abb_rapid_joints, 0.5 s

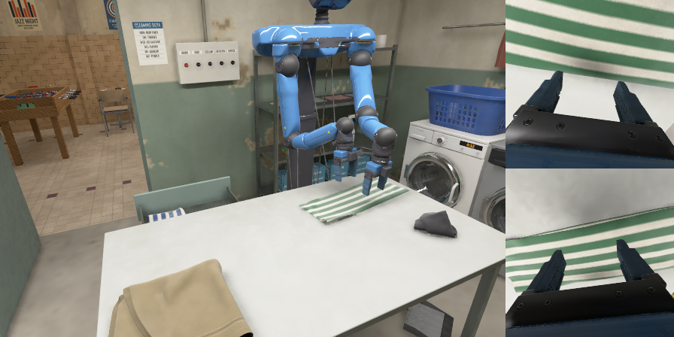R joints -18 2 118 -1 -112 9, 437 -105 921, 14 2 -99, -14 99 0, 80. L joints -30 45 51 3 -100 38, 584 -85 920, -8 -1 -100, -14 99 0, 80. Torso joints 712. Base. Camera 1386 -927 1476, -86 34 -39, 38 92 -3
T_ROB_R: MoveAbsJ [-17.8,1.7,118.4,-1.4,-111.9,9.2], vmax, fine, tool0;
T_ROB_R: g_MoveTo 79.9;
T_ROB_L: MoveAbsJ [-29.9,45.0,51.0,2.9,-99.9,38.2], vmax, fine, tool0;
T_ROB_L: g_MoveTo 79.8;
Set_torso [711.9];
Set_base [0.0,0.0,0.0];

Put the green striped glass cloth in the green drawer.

T_ROB_R: MoveAbsJ [-18.9,-1.1,110.5,-1.8,-101.5,9.2], vmax, fine, tool0;
T_ROB_L: MoveAbsJ [-29.5,44.6,41.6,2.9,-90.0,38.3], vmax, fine, tool0;
Set_base [0.1,-0.3,0.0];
